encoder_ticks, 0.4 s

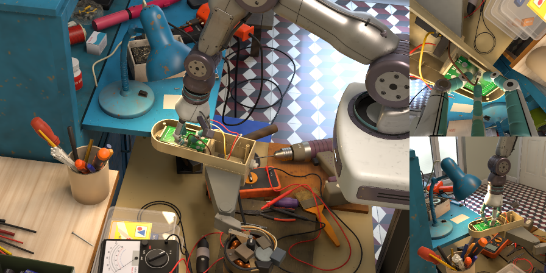R joints 14 61 101 10 -14, 456 -97 43, 14 -3 -99, 99 1 14, 20, tips 0 -17 123, 15 8 123, -15 8 123. Torso joints 686. Camera 310 1024 1103, 7 -73 -68, -99 -13 4
2205,2742,3194,2164,1886,20,0,-17,123,15,8,123,-15,8,123,686

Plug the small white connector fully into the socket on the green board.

2204,2732,3199,2169,1698,20,0,-17,123,15,9,124,-15,8,124,686
